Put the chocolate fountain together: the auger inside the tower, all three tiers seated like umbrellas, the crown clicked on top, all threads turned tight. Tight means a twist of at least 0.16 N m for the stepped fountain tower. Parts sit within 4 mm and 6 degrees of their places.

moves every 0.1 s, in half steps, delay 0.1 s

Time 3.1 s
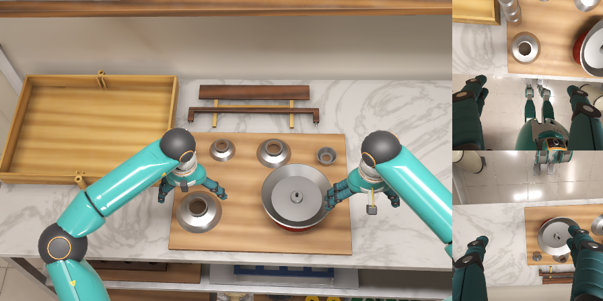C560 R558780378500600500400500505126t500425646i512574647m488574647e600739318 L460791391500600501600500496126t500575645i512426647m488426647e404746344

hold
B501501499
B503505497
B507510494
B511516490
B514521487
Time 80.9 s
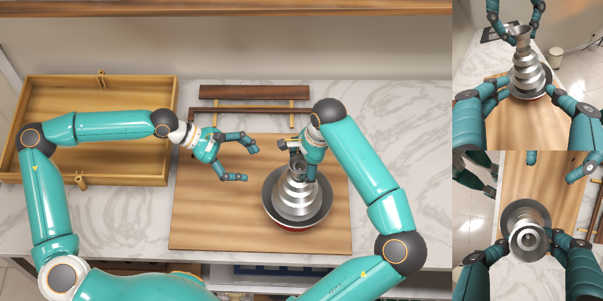C560 R526788406481598502484494599038t500472645i512528646m488528646e565743336 L494795414583553482468517407058t500538645i512463646m488462647e372762414

Rt500496500i500504500m500504500
Rt500488500i500512500m500511500
Rt500485500i500514500m500514500
Rm500512500
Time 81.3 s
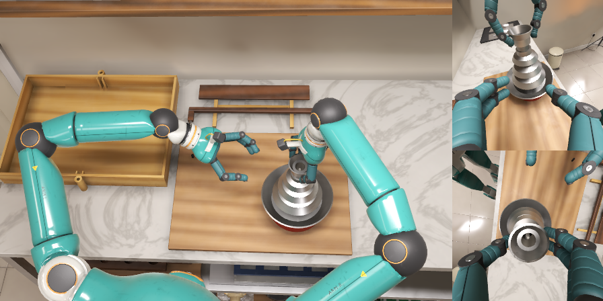C560 R526788406481598502484494599058t500462645i512538647m488537647e565743336 L494795414583553482468517407058t500538645i512463646m488462647e372762414

R502494498
R504484499
R506472499
R508464500
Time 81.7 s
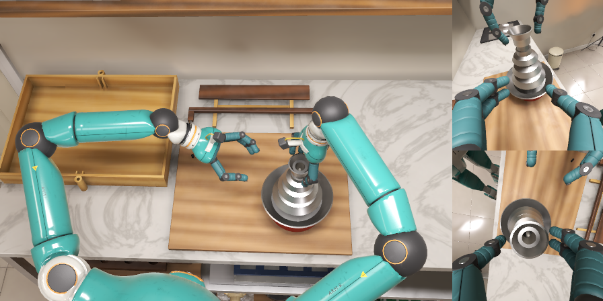C560 R527785405481598502484494599071t500456645i512543646m488544646e565742336 L494795414583553481468517407058t500538645i512463646m488462647e372762414

R515460499499500504500
R527458495499500514500e504498489
R561462491503500537500e528522469
R592470487507500558500e544544462
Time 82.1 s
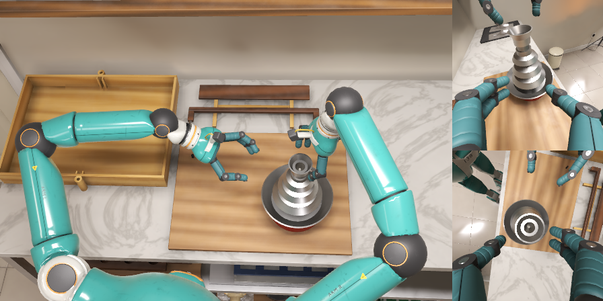C560 R533775405467595503485492598071t500455645i512543646m488544646e567743333 L493795414583553482468518407058t500538645i512463646m488462647e372762414

R609484487507502560500e542552472
R604492490506502552500e529544489
R574496494504500533500
R547498497501500515500
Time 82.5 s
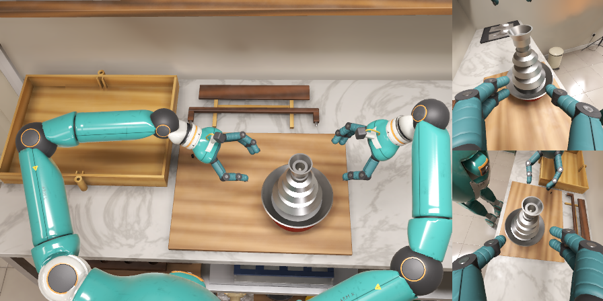C560 R554772403435575507491482598071t500455645i512543646m488544646e574752330 L494795414583553482468517407058t500538645i512463646m488462647e372762414

R521498498501500504500
hold
hold
hold
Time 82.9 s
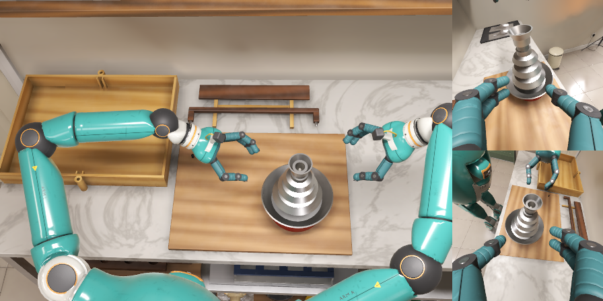C560 R556772402433574508491482598071t500455645i512543646m488544646e574753330 L494795414583553482468517407058t500538645i512463646m488462647e372762414

hold
hold
hold
hold
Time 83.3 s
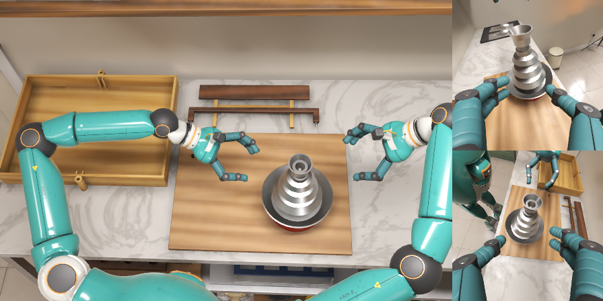C560 R556772402433574508491482598071t500455645i512543646m488544646e574753330 L494795414583553482468517407058t500538645i512463646m488462647e372762414

hold
hold
hold
hold
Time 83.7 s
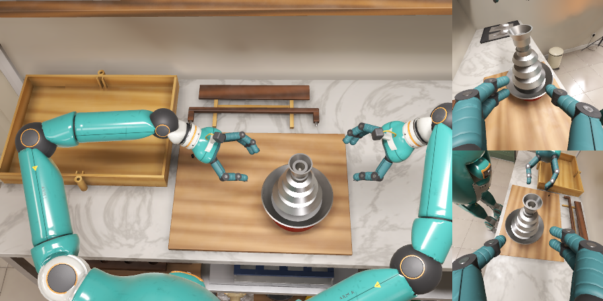C560 R556772402433574508491482598071t500455645i512543646m488544646e574753330 L494795414583553482468517407058t500538645i512463646m488462647e372762414

done
